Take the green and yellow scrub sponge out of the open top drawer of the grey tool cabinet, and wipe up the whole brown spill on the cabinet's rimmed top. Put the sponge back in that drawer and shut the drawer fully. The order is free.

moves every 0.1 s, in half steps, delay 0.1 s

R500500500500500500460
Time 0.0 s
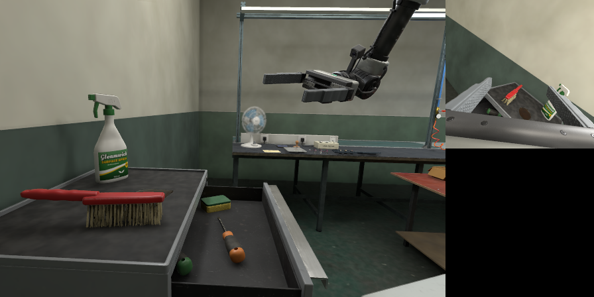C511 R535487390413509452452467581128e617408378

R496508504500500498460
R492518512500502496460
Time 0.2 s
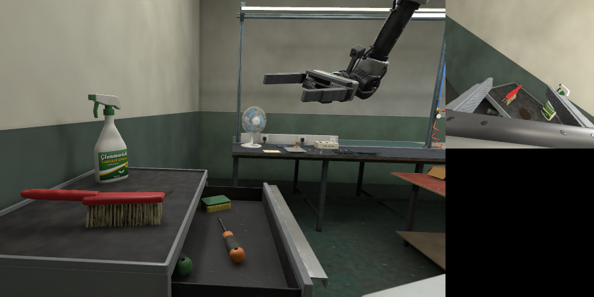C511 R535487390413509452452467581113e617408378

R481542526502502488471
R469566541502504480500
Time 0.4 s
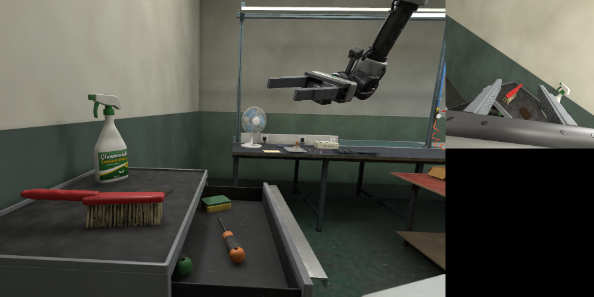C511 R535489391413511453452468582074e617409379

R457590553503506474500
R453604563503508468500
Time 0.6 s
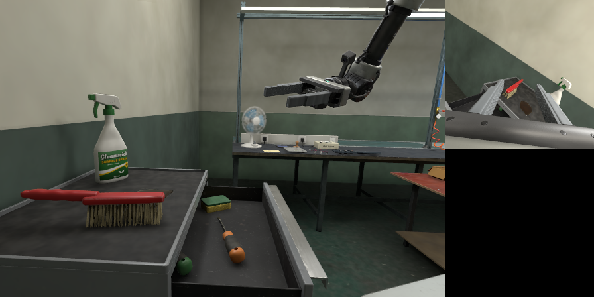C511 R532494395413516453451470582073e615411380

R451610565503508464500
R449612567503510460500
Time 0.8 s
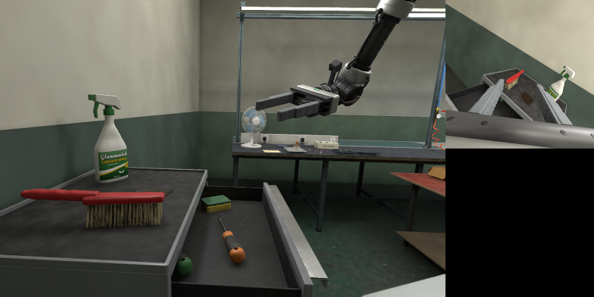C511 R528503400414524455450474582073e612415383

R449614567503510460500
R451614567505510458500
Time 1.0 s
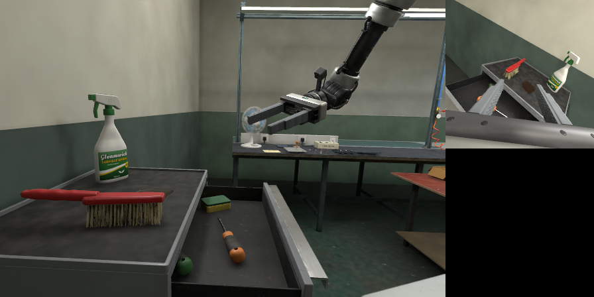C511 R524512405416534457449479583073e608419385

R451614567505510458500e430558505
R453614567505510458500e426564501
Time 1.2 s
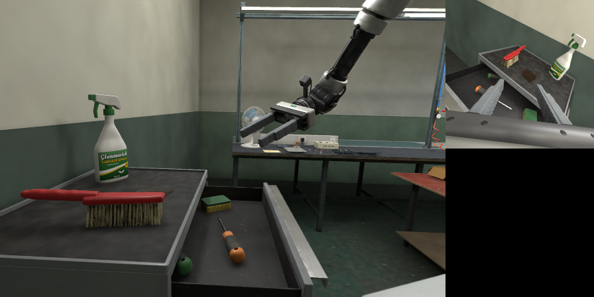C511 R520522411420544460449484584073e603424386

R451614567505512458500
R453614567505510460500
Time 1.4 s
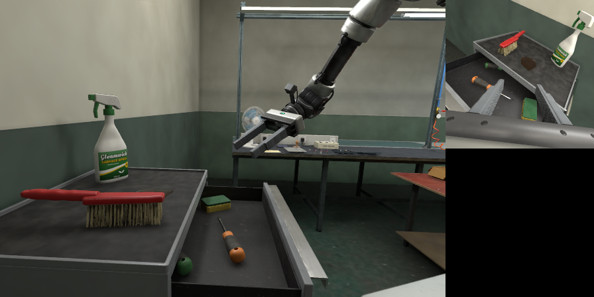C511 R515531416425554462449489585073e597429387

R453610565505510462500
R457606563505510464500
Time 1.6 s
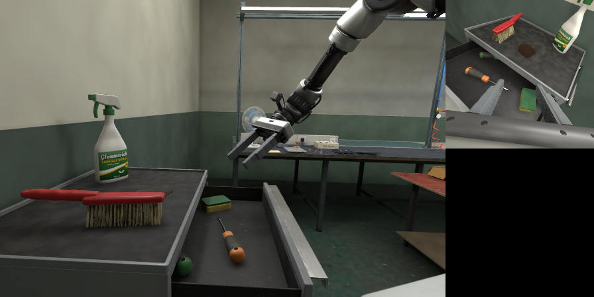C511 R512541422431563465450494587073e591436387

R463590553505508470500
R473566539504506478500
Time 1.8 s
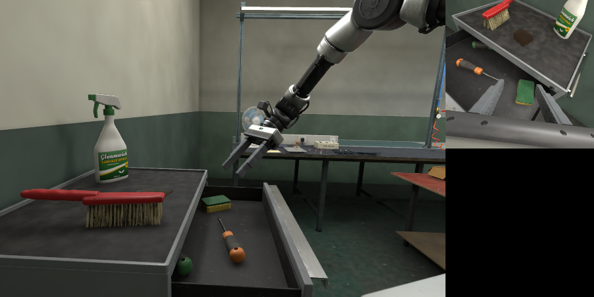C511 R508549427437570467452498588073e586445387

R482540524502504486500
R492520512
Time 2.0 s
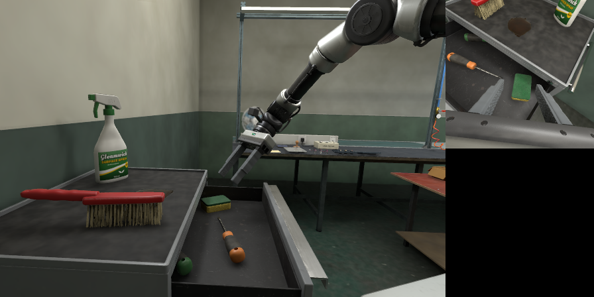C511 R506555430441574468453500588073e582452387

R496508504502502498500
hold
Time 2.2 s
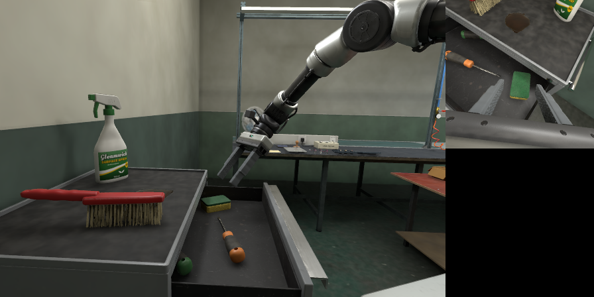C511 R505556431442575469453501589073e581455387

hold
hold
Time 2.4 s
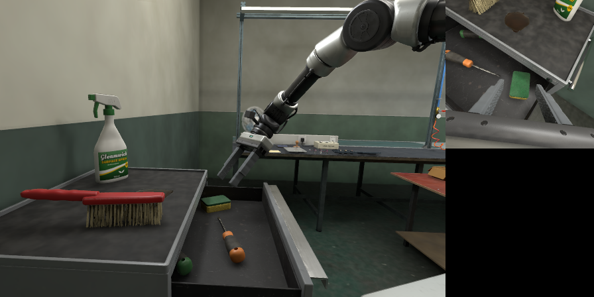C511 R505557431442576470454500589073e581455387

R492512498
R484526494
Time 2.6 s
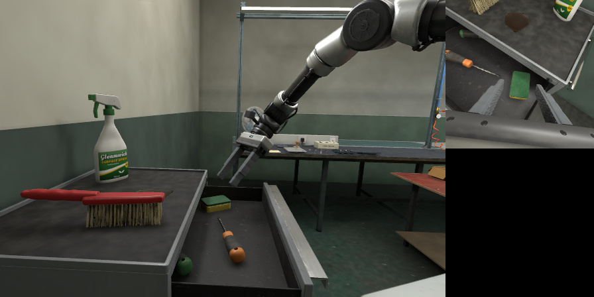C511 R505557431442576470454500589073e581455387

R472546487
R464560483500502500500
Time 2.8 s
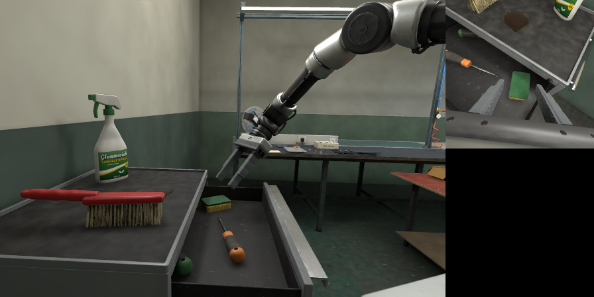C511 R503559430442576470454500589073e581457387

R460564481
R460562481
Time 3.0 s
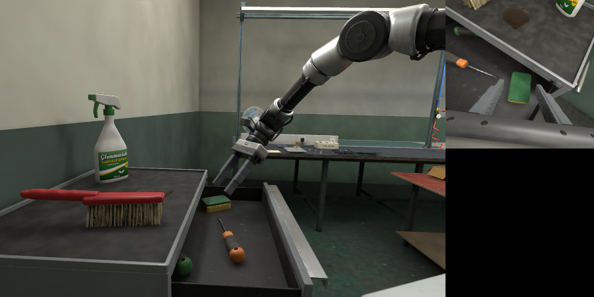C511 R500564429442576470454500589073e580461387

R464552483
R472542487
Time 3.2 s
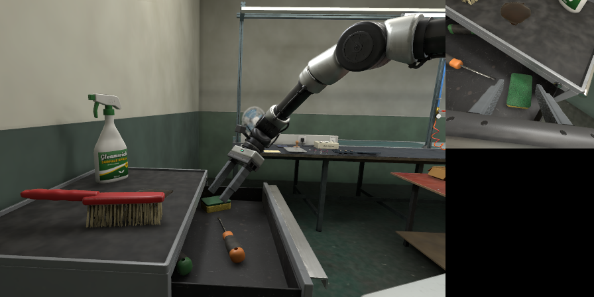C511 R497569427442576470454500589073e578466386

R482526492
hold
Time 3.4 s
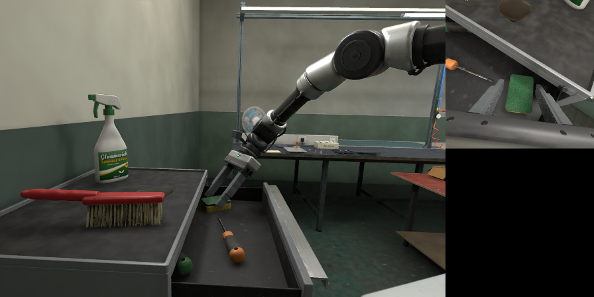C511 R495572426442576470454500589073e577470386

hold
hold
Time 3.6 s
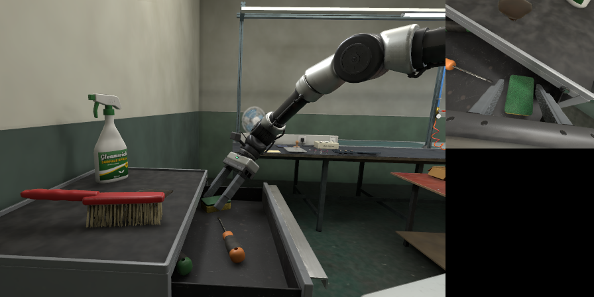C511 R494573426442576470455500589073e577472386

hold
R500500500500500500468
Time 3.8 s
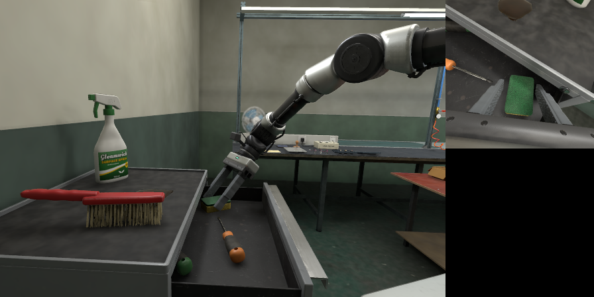C511 R494573426442576470455500589073e577472386

hold
hold
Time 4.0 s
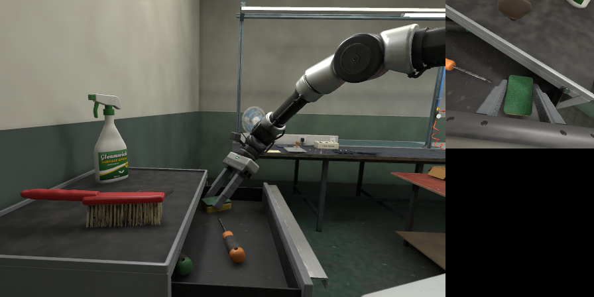C511 R494573426442576470455500589048e577472386

hold
hold
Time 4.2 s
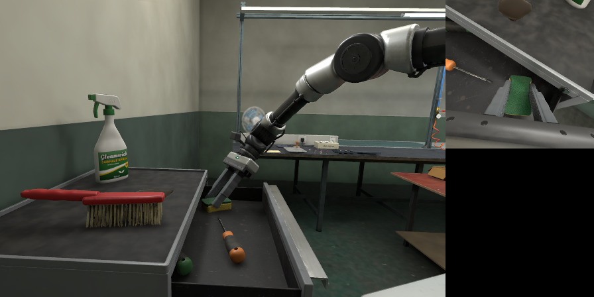C511 R494573426442576470455500589042e577472386

hold
R502502500
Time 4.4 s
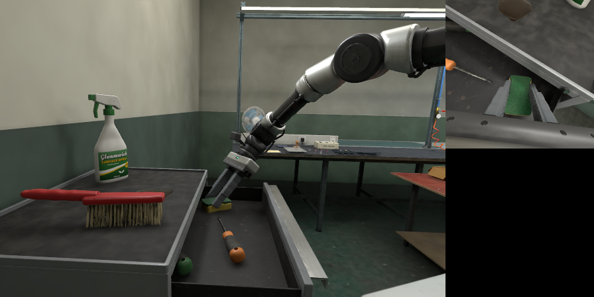C511 R494573426442576470455500589042e577472386

R514496500500502500500
R528484497500506500500
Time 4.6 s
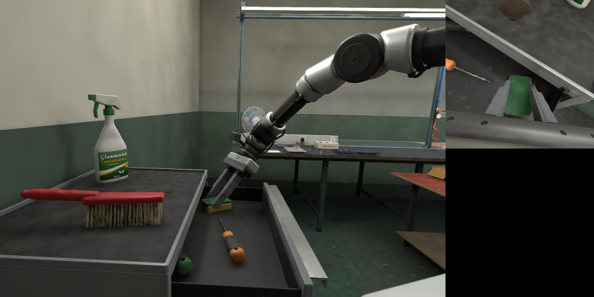C511 R494573426442576470455500589042e577472386

R550458495500512500500e506402496
R560428489500514500500
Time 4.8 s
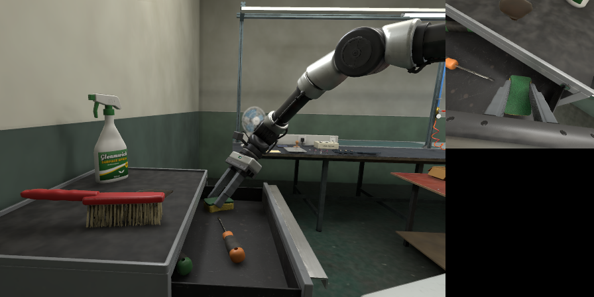C511 R497572425441575471456500590042e577469386

R552398485500514500500
R532382479500512500500
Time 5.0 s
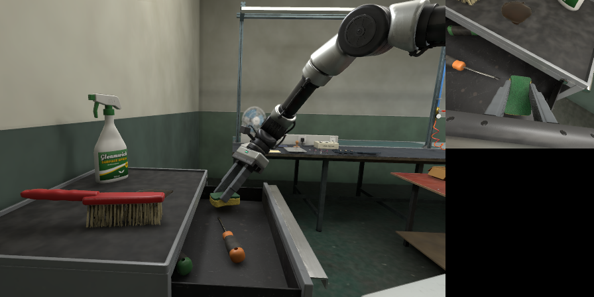C511 R502566425440575474460500592042e578459385

R497380474500516500500
R463390471498522498500
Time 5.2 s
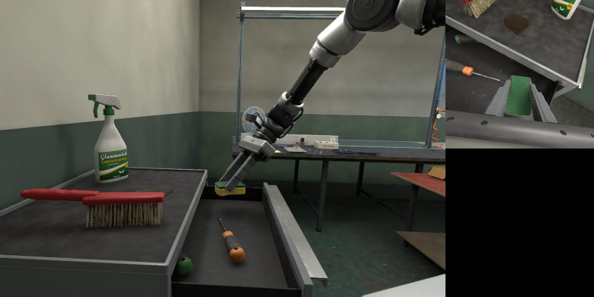C511 R504556423438575477464499593042e580447383

R423422470498530498500
R393454472498536498500
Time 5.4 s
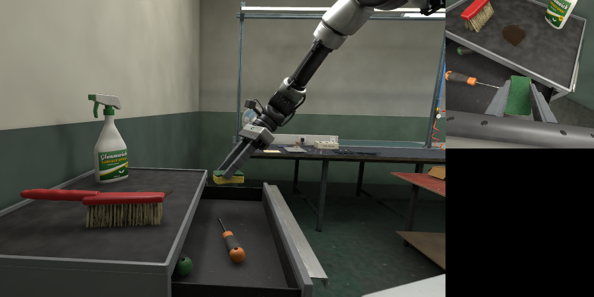C511 R501547421437575481470500596042e580437379

R373484472500538500500
R366496477500540500500e439514439
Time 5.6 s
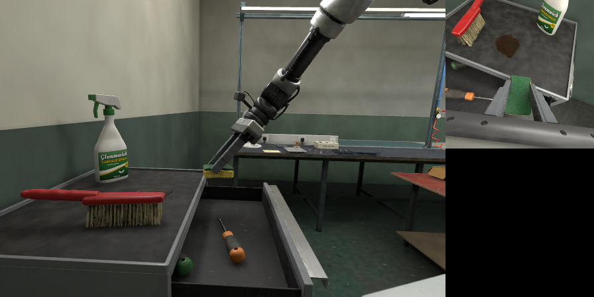C511 R492544418436576487480501598042e578433374

R368504477500540500500e435526437
R376506480500540500500e435534437
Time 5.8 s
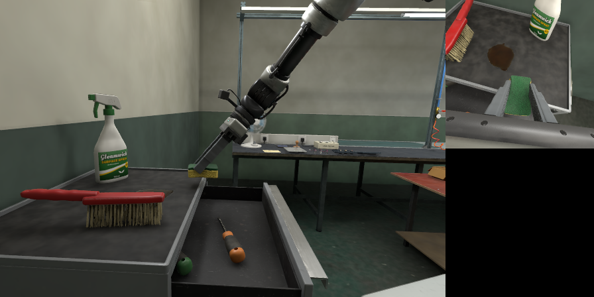C511 R481544416435576494492501600042e573434370

R400506482502532502500e447532447
R428504489502524502500e463526461
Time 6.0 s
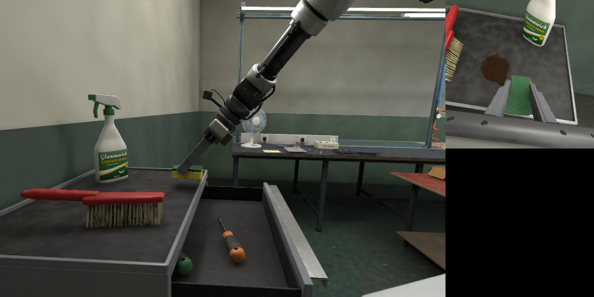C511 R471544414435576501503501600042e568437364

R460502493
hold
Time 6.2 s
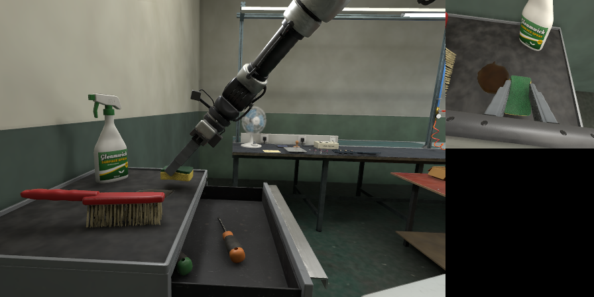C511 R465544413435576506509500600042e564439360

R494500500
hold
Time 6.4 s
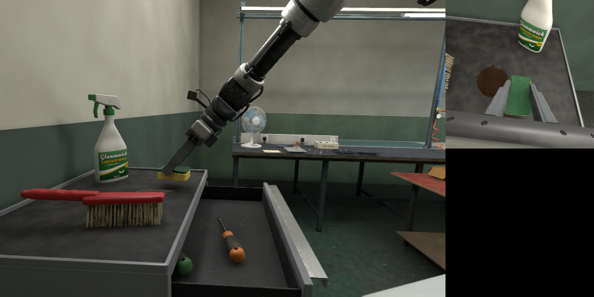C511 R464544413435575507511500599042e563440359

hold
R500500500
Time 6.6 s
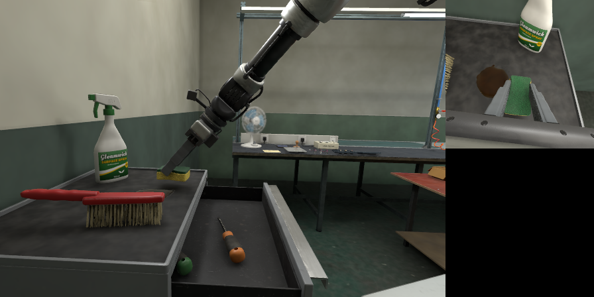C511 R464544413435575507511500599042e563440359

R498506496
R494520490
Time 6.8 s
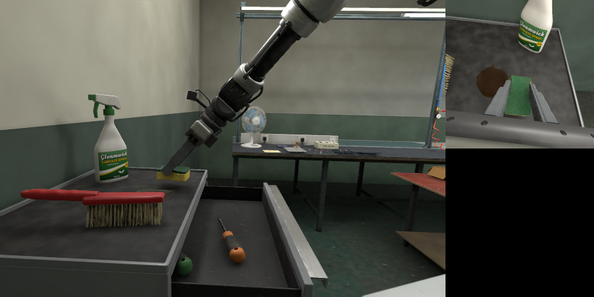C511 R464544413435575507511500599042e563440359

R490534480
R485544470
